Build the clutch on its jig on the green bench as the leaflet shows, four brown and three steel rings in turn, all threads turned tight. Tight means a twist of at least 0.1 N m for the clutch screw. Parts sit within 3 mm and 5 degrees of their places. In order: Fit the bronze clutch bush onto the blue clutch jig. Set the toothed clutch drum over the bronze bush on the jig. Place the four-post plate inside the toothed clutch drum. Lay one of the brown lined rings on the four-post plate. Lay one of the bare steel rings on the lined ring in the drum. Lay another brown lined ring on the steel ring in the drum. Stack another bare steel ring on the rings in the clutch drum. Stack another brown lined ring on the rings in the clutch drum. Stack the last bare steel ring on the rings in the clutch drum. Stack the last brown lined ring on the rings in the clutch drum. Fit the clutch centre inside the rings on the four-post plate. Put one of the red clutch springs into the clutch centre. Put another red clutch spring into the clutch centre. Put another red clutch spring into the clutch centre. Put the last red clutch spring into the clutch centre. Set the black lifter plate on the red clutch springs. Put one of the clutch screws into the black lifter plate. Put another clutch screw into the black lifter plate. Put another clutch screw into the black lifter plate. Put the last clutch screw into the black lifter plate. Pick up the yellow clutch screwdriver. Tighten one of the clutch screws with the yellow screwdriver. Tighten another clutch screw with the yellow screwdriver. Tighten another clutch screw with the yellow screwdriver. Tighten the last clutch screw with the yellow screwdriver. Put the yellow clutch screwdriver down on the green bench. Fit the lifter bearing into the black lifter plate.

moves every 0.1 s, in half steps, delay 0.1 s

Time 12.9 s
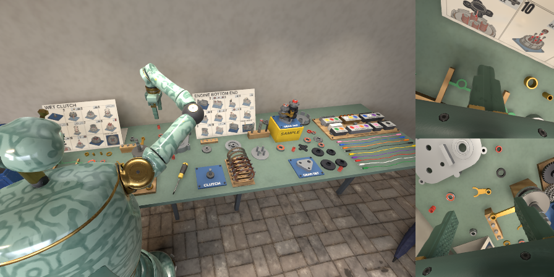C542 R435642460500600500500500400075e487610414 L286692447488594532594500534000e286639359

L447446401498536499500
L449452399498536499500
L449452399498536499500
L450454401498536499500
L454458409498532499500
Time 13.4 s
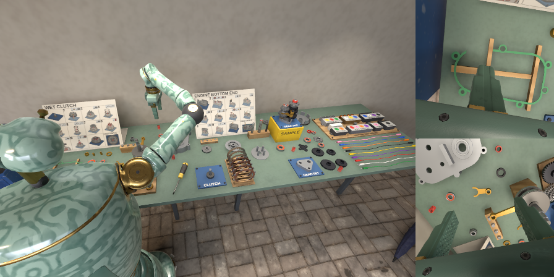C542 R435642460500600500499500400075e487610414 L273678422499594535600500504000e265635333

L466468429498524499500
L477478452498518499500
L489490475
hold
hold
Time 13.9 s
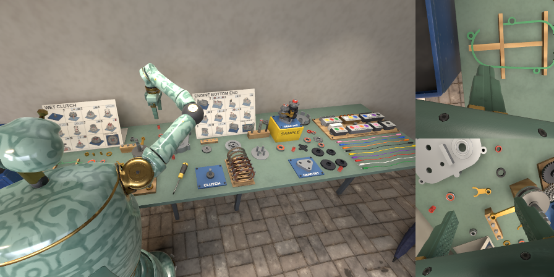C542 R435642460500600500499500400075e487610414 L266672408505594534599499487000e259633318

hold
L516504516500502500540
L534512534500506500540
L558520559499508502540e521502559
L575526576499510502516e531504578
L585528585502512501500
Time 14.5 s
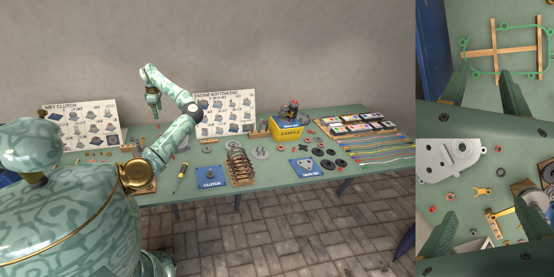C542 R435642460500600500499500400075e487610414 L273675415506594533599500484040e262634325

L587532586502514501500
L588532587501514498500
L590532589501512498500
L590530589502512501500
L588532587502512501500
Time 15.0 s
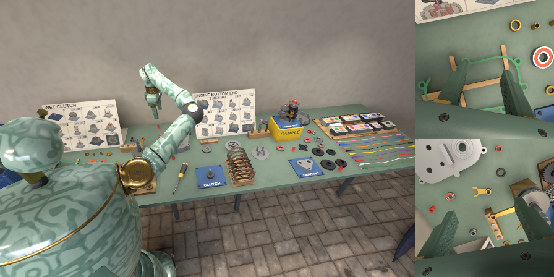C542 R435642460500600500499500400075e487610414 L295683438510594532596499473043e276637349

L581542578502512501500
L568552565501510498500
L539552538
L512546513
L499528502
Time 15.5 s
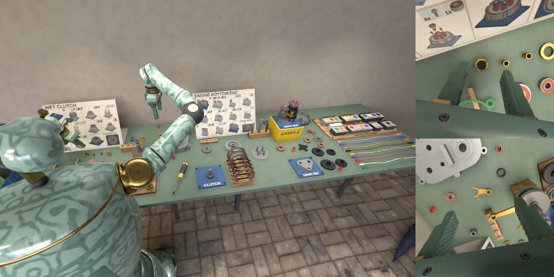C542 R435642460500600500499500400075e487610414 L314694455513594531593499464043e298642366

L498512499502500501500
hold
hold
R517500514500482500500 L497518497
R533500533500464500500 L495540496
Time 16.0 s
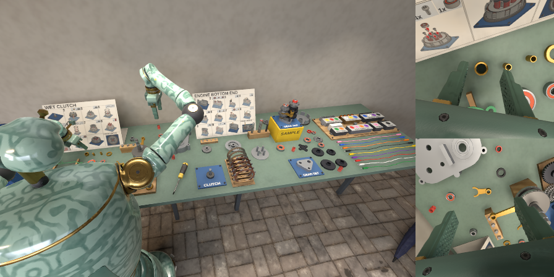C542 R435642460500600500499500400075e487610414 L314698456512594532593500464043e298645366

R548500548500448500500 L498554496
R557498556501438498500 L501552498
R562498560501432498500 L501544498
R560498559503434500500 L500534497
R550498550503444500500 L500518497
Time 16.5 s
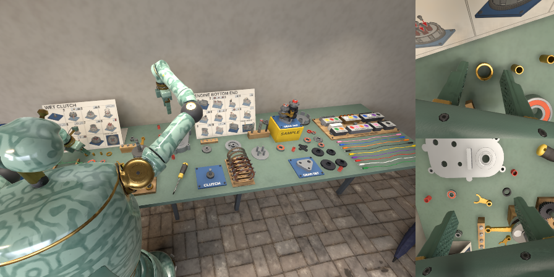C542 R447642473500600500545500410075e486608415 L313710455512594532593500464043e301651366

R539498538501458498500 L498506499500500500460
R520498520501476498500 L500498500500500500460
L500498500500500500468
R501500498
hold
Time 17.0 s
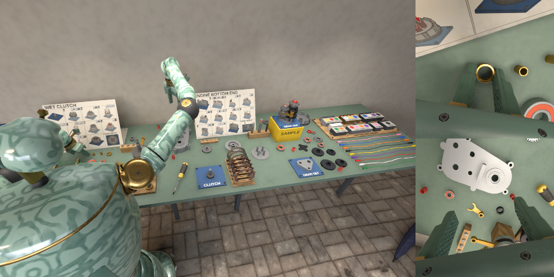C542 R455642481500600500570500429075e482606416 L313713455512594532593500464022e302652366

hold
L501494498
L500476497e488484498
L498452496e480472496
L494422492500498500500e470460493
L484402484
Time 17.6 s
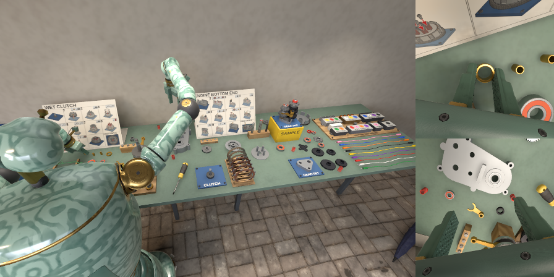C542 R455642481500600500570500429075e483606416 L313708455512594532593500464022e299649365

L460408461500494500500
L438428437500492500500
L422446419500490500500
L417456415498488499500
L416462414498488499500
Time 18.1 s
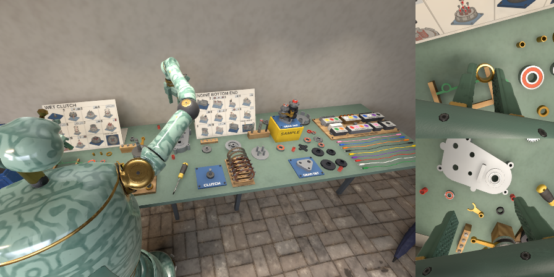C542 R455642481500600500570500429075e483606416 L301688444510594534595501470022e281640354

L414462412498488499500
L414462412498488499500e441474411
L416462414497488500500
L419462416497488500500
L424466423500488500500
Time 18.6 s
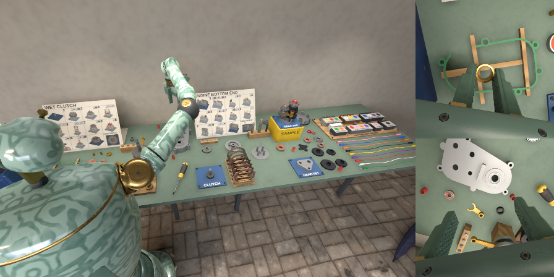C542 R455642481500600500570500429075e483606416 L280678422507594534598500480022e265635332

L439474439500490500500
L459482458
L481490479
hold
hold
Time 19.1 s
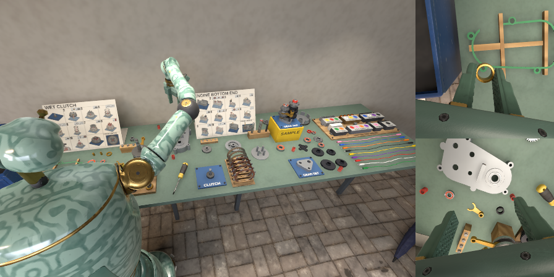C542 R455642481500600500570500429075e483606416 L266672408505594534599500487022e259632318

L498500499500498500500
hold
hold
hold
B499499500
L501498498 B498497501
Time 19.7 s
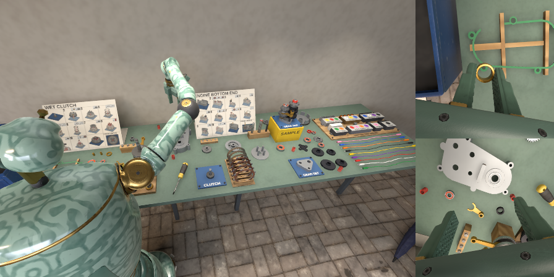C542 R455642481500600500570500429075e483606416 L266672408504594534599500487022e259632318

B497494501
R503498500 B496492501
B495490501
B494488502
B492485503
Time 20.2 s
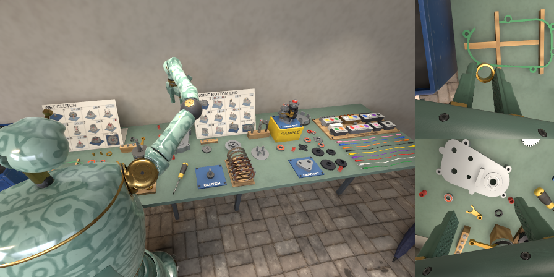C542 R458642482500600500570500429075e486606416 L270672408504594534599500488022e263632317

B491483504
B490480504
B489478504
B487476504
B486475504
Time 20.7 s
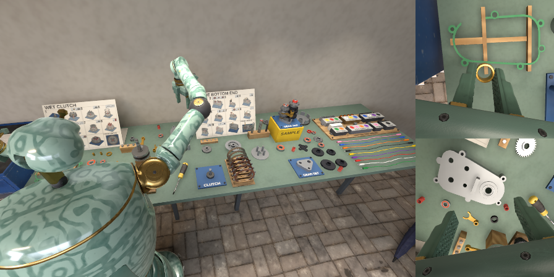C542 R467642482500600500571500430075e495606417 L280672406504594534599500489022e273632316

L501498498 B486473505
B485470505
B484468506
B482466506
B481465506
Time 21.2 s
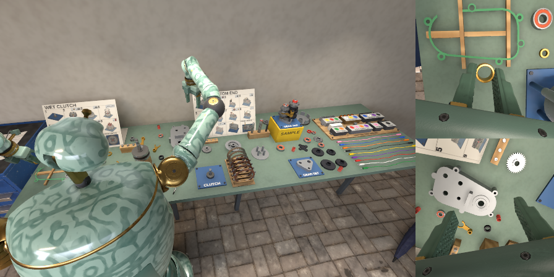C542 R481642484500600500573500431075e509606419 L295672404503594534600500491022e290632314

B481463506
B480461507
B479460508
B478459508
B478457508
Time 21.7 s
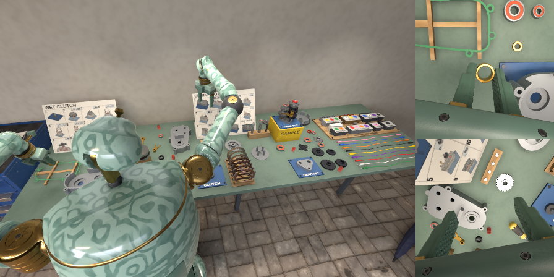C542 R499642486500600500574500433075e529606422 L315672402502594534600500494022e312632311

B477456508
B476454508
B476453508
B476452508
B475451509
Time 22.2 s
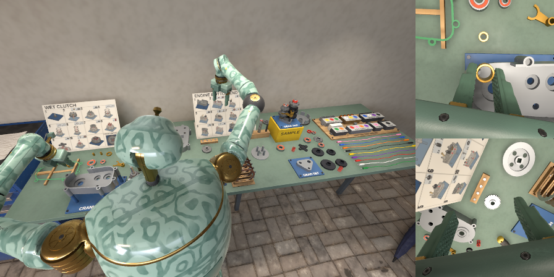C542 R521642489500600500576500435075e551606426 L339672399501594534600500496022e338632309

B474450509
B474450509
B474449509
B474449509
B473448509
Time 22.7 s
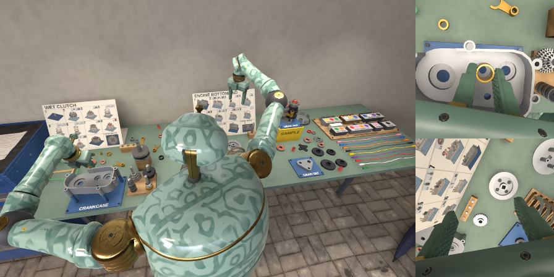C542 R544642493500600500578500438075e577606431 L366672398500594534600500500022e367632307

B472448509
B473448510
B473447510
B473448509
B473448509
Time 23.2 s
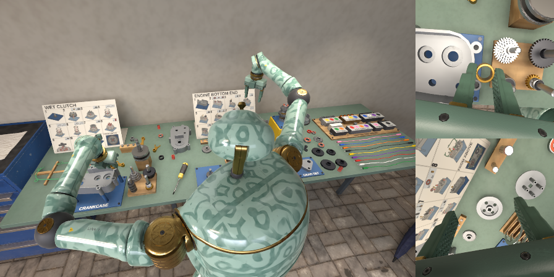C542 R568642498500600500580500441075e603606437 L393672397499594534600500503022e398632306

B473448509
B473448510
B473449509
B474449509
B474449509
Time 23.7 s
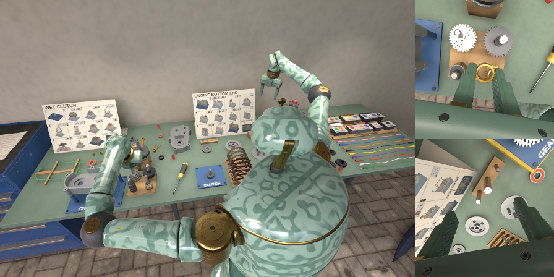C542 R592642504500600500582500443075e629606444 L421672397498594534600500506022e428632306

B474450509
B475452509
B476452508
B476453509
B476455508
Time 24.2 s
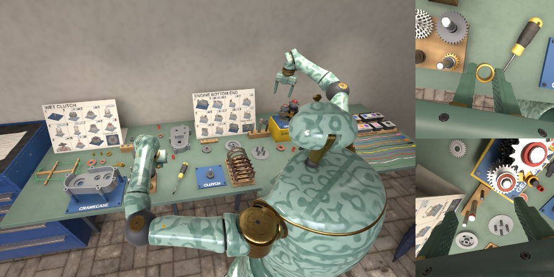C542 R614642510500600500584500446075e653606452 L447672398497594534600500510022e457632308

B477456508
B478457507
B479459508
B480461507
B480462507
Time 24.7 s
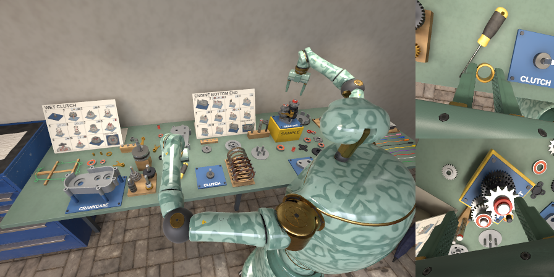C542 R634642517500600500586500448075e675606459 L470672399495594534599500512022e483632310

B481463506
B482465506
B483467506
B483469506
B484471505
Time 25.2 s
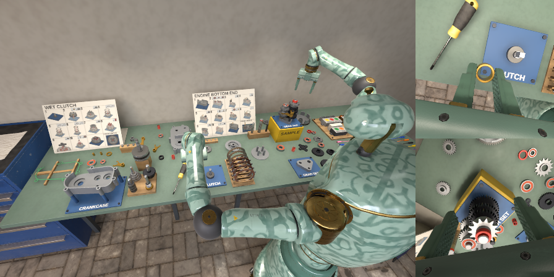C542 R650642522500600500587500450075e693606466 L488672401495594534599500515022e504632312

B486473505
B487475505
B488477504
B489479503
B490481503
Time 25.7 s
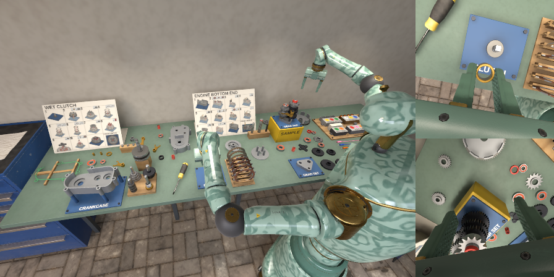C542 R661642526500600500588500452075e705606471 L502672402494594534599500516022e520632314

B491484503
B493486503
B494488502
B495490502
B496493501
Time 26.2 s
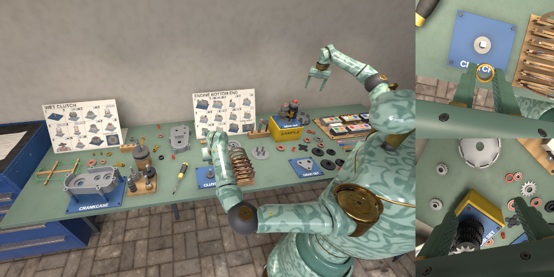C542 R668642529500600500588500453075e713606474 L509672403494594534599500517022e529632315

B498495501
hold
hold
hold
hold
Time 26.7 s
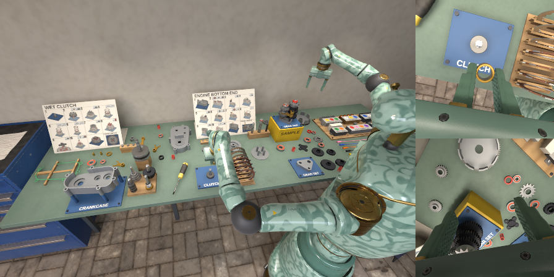C542 R669642529500600500588500453075e715606475 L511672404494594534598500517022e531632315

hold
hold
R500502500 L500502500
R503522505 L496512505
R508548512 L490528512
R515582523 L484550523
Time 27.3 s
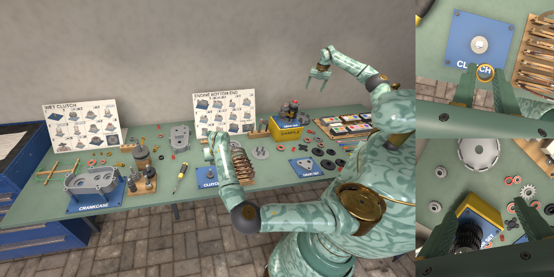C542 R669645530500600500588500453075e715607475 L510674404494594534598500517022e531633316

R517606530 L480566530
R520620532 L476574532500502500500
R520622532 L477570528
R520620532501500498500 L485556518
R518612531 L494538508
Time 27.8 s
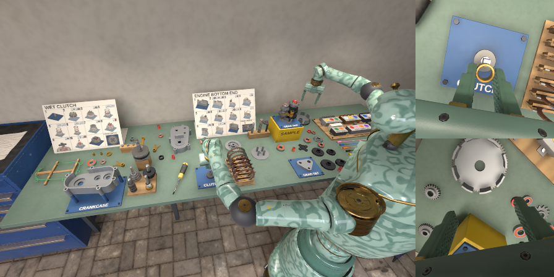C542 R674674538500600500588500453075e717619478 L505691411495594533599500516022e532641324

R515586523 L500520500
R511558515
R505528507
hold
hold
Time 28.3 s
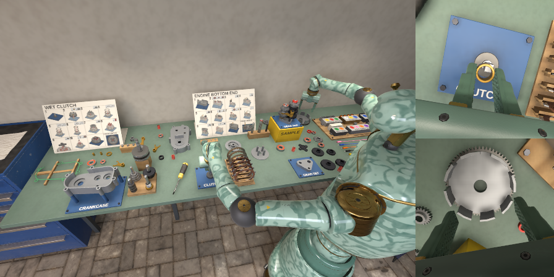C542 R676691542500600500588500453075e714627480 L504695412494594534599500516022e532643325

hold
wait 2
L502498501
L505500504
L506502505
L508502506
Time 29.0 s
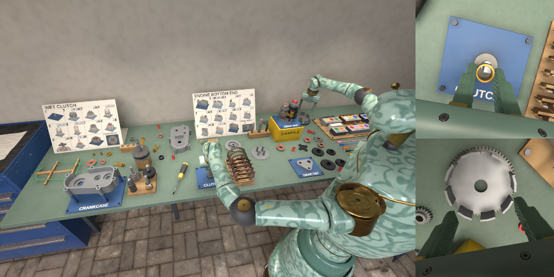C542 R676691542500600500588500453075e714627480 L505695413494594534599500517022e532643325

L506504505
L503506503
L501510498
L501510498
L501510498
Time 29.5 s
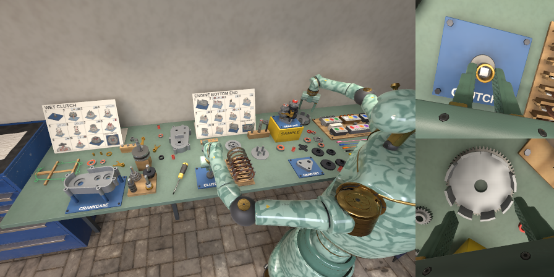C542 R676691542500600500588500453075e714627480 L506697414494594534599500516022e533644326

L500510500
L498510499
L500508500
L501508498
L501510498
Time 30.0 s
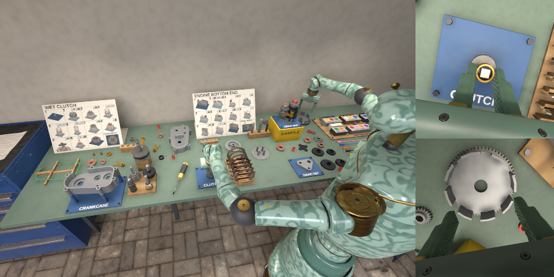C542 R676691542500600500588500453075e714627480 L506700414494594534599500516022e533645326

L501510498
L500510500
L500510500
L500510500
L501510498
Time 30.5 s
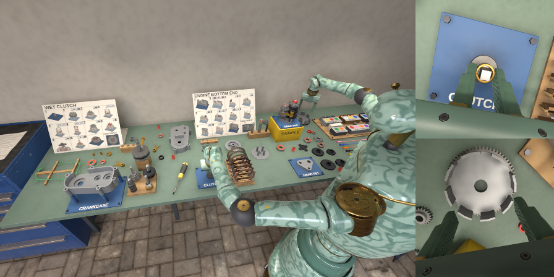C542 R676691542500600500588500453075e714627480 L506703414494594534599500516022e533647327

L501510498
L500510500
L500508500
L500508500
L500510500
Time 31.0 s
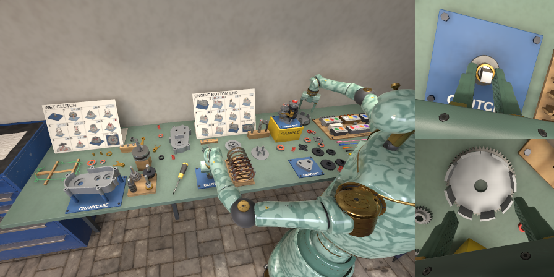C542 R676691542500600500588500453075e714627480 L506705414494594534599500516022e533648327

L500508500
hold
hold
R499518504 L500500500502500501511
R498538509 L500496500
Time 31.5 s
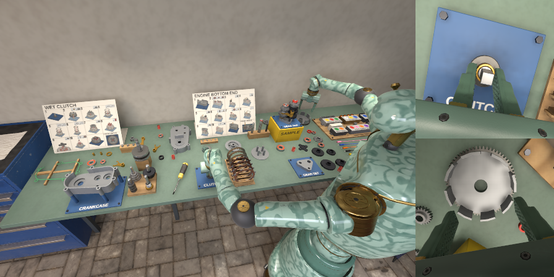C542 R676691542500600500588500453075e714627480 L506707414494594534599500516027e534649327

R498556512 L501478498
R501558511 L502456494
R500552506 L508438475
R500542503 L517430449
R500532500 L526438420
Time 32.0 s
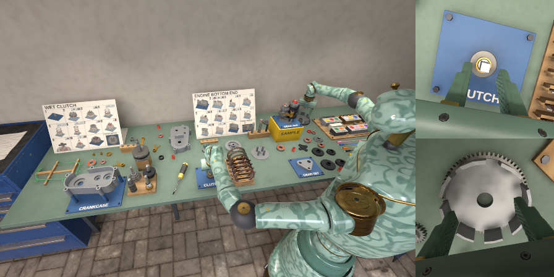C542 R676705544500600499588500453075e708634481 L507698411494594534599501516033e533646324

R501528498 L532452399
R501516498 L536464392
R500506500500500500535 L539466389
R500498500 L540466387
R500496500 L539464389
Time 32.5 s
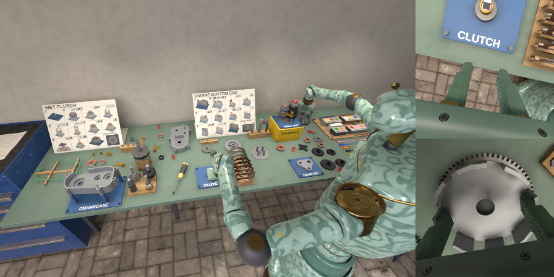C542 R676710544500600499588500452093e706637481 L515686385493594535599501517033e534639298

L539464389
L537466388
L535468393
R501492498 L534470401
R500472497 L528476424
